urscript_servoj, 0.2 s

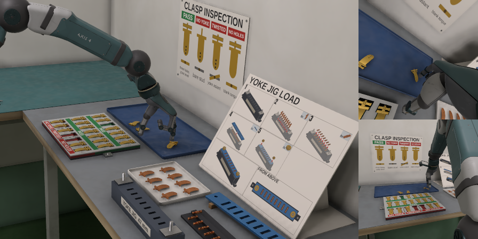R joints 83 36 82 37 0, 150 -622 49, -2 21 -98, 12 -97 -21, 57, tips 15 -2 125, 15 96 125, 6 44 74. Torso joints 475. Base. Camera -1359 -509 672, 93 -11 -35, -10 -99 6
servoj([1.4512, 0.6296, 1.4323, 0.6434, 0.0003])
rq_move(104)
set_thumb([0.015, -0.002, 0.125])
set_index([0.015, 0.096, 0.125])
set_middle([0.006, 0.044, 0.074])
set_torso([0.475])
set_base([0.000, 0.000, 0.0000])

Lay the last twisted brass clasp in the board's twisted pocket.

servoj([1.4715, 0.6502, 1.4105, 0.6440, -0.0005])
rq_move(105)
set_thumb([0.015, -0.002, 0.124])
set_index([0.015, 0.095, 0.125])
